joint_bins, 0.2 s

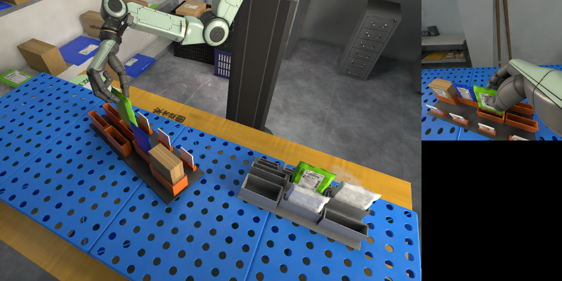R joints 55 22 92 43 -87 -6, 555 -345 285, 27 51 -82, 88 -47 0, 16, tips 20 40 148, 31 75 150, 9 75 149, -13 52 68. Torso joints 730. Camera 1048 94 774, -62 -18 -76, -29 96 1

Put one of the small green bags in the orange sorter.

128 127 127 128 130 129 3 128 128 128 128 128 128 128 128 128 128 128 128 128
